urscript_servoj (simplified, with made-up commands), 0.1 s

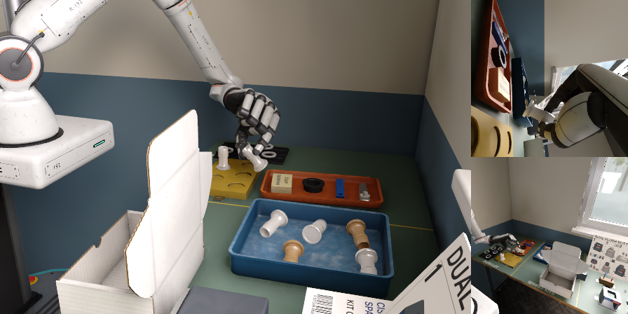R joints -46 47 102 -112 109 68, 574 150 103, 8 -86 -51, 86 -20 47, 8, tips 21 45 176, 22 85 178, 9 64 89, -15 61 79, -31 60 72. Torso joints 449. Base. Camera 866 -813 478, -30 88 -36, 95 33 0
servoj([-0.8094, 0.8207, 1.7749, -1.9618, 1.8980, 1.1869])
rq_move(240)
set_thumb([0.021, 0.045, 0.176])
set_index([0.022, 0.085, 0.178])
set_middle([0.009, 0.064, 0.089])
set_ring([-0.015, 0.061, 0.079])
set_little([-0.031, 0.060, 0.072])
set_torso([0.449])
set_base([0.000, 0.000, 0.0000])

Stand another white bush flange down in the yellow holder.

servoj([-0.8706, 0.8044, 1.8313, -1.9914, 1.8253, 1.0780])
rq_move(255)
set_thumb([0.023, 0.057, 0.173])
set_index([0.024, 0.073, 0.174])
set_little([-0.030, 0.059, 0.072])
